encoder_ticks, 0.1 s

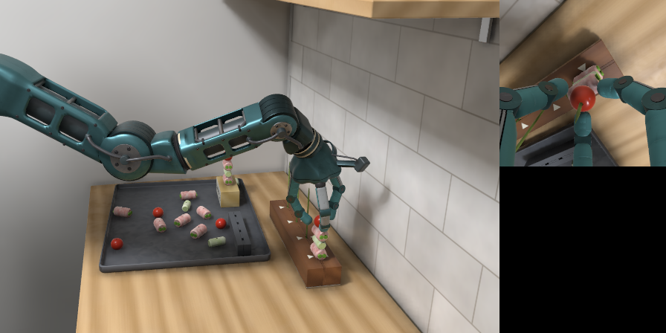R joints 13 52 59 26 -69 143, 717 -99 131, 17 1 -99, -91 -37 -16, 34, tips 0 -25 153, 22 13 152, -22 13 153. Torso joints 692. Base. Camera 355 -980 587, 22 91 -35, 97 -24 1
2200,2644,2718,2342,1264,3680,34,0,-25,153,22,13,152,-22,13,153,692,0,0,2048

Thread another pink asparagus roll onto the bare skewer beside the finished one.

2200,2649,2728,2339,1250,3687,45,0,-31,153,27,16,152,-27,16,153,692,0,0,2048
